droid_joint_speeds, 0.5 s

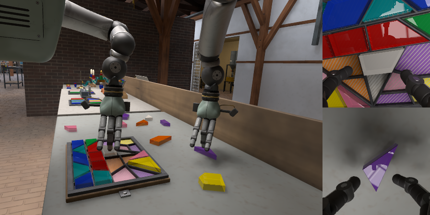R joints 94 5 -125 68 -60 17 -57, 596 -69 48, -3 -2 -100, -84 -55 4, 48, tips 0 -34 145, 23 95 135, 0 32 146, -23 102 129. L joints 84 20 -110 130 -70 -17 83, 285 43 55, -7 -9 -99, 41 91 -11, 73, tips 0 47 145, 23 -101 131, 0 -44 147, -23 -102 130. Torso joints 847. Base. Camera 69 -568 298, 54 82 -19, 84 -54 5

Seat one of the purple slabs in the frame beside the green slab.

[0.00, 0.00, 0.00, 0.00, 0.00, 0.00, 0.00, 0.62, 0.000, 0.000, 0.000, 0.000, 0.000, 0.000, 0.000, 0.000, 0.000, 0.000, 0.000, 0.000, 0.14, 0.54, -0.02, 0.09, 0.01, 0.11, -0.02, 0.42, 0.000, 0.000, 0.000, 0.000, -0.002, -0.002, 0.000, 0.000, 0.000, 0.000, 0.000, 0.000, 0.002, 0.000, 0.000, 0.000]
